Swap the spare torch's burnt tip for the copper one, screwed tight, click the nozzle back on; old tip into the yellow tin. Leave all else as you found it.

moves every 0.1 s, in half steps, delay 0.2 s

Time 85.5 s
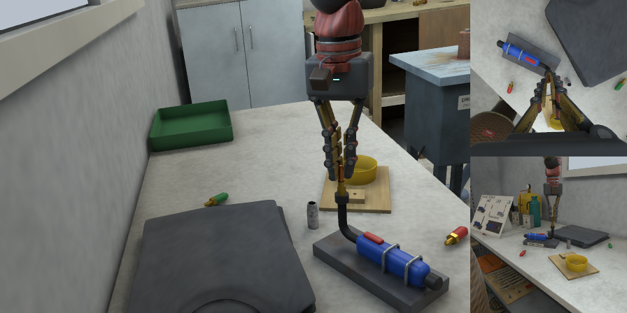C523 R534583410500600500413500549007e613450439

hold
R502496502500500500510
R502496502500500500509
hold
hold
hold
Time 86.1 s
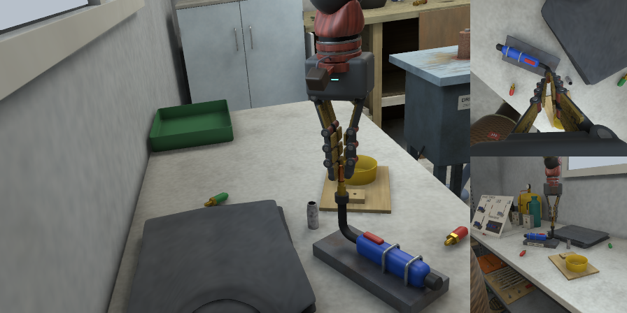C523 R534583410500600500414500552010e613450439

hold
R502498500500496500500
R500498502500478500500
R498498502500454500500
R498496504500422500500
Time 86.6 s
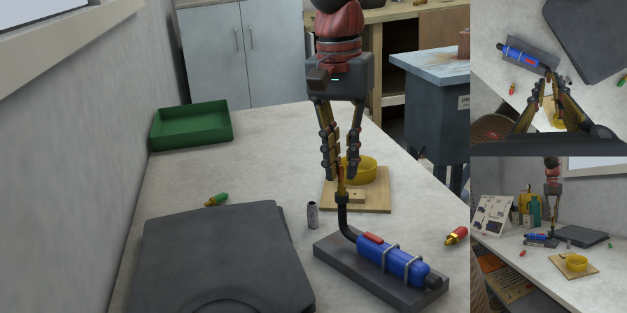C523 R534583410500600500413500549016e613450439

R496496502500398500500
R496496502500386500500
R496496500500384500500
R496496498500382500500
R496496498500382500500
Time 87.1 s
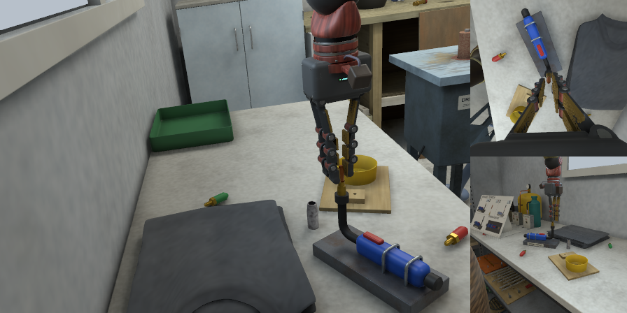C523 R532583410500600500405500468016e612451439

R496496496500384500500
R498496496500384500500
R500496494500382498500
R502496494500382498500
R504496494498384500500
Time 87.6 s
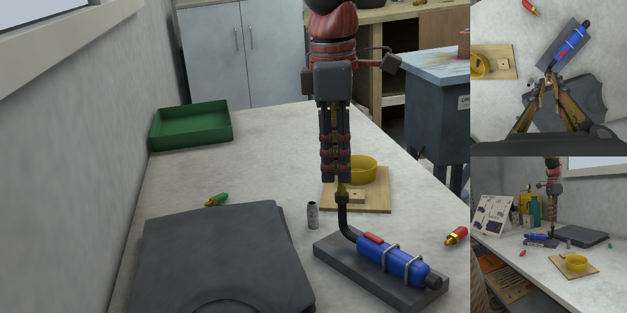C523 R531583409500600500485500401016e611452438

R506498496498384500500
R506496496500384500500
R506496496500382500500
R508496498500382500500
R510498500500384500500
